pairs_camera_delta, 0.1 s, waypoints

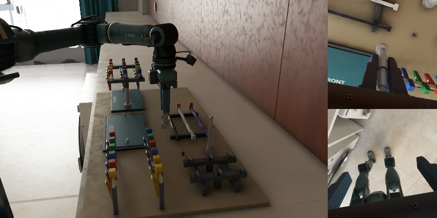R -359 91 387, 2 93 37, -58 31 -75, 110. L 4 -6 942, 2 93 36, 20 35 -91, 15. Base. Camera 481, -2 -93 -37

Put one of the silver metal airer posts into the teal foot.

R: position x=+0 y=+0 z=+0 | L: position x=-14 y=-11 z=+16 rotation rx=+0.0 ry=-11.9 rz=-4.5 grip=-15 | base forward=+0 left=+0 turn_left=+0.0
